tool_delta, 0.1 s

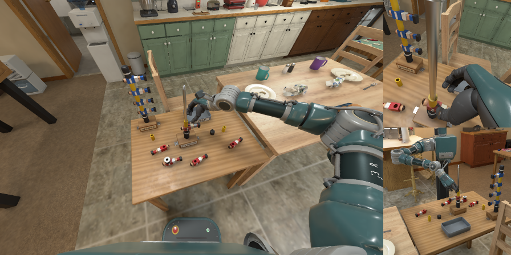R -2 453 429, -45 88 -14, -28 1 96, 38, tips 15 20 125, 24 73 125, 7 73 126, -10 40 66, -21 39 59. Base. Head 0 51. Camera 656, 0 78 62, 100 0 0

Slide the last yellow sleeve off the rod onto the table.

R503501529500500500491t500505499i500495500m500494499r500500500l499500500 B500500500 E500500
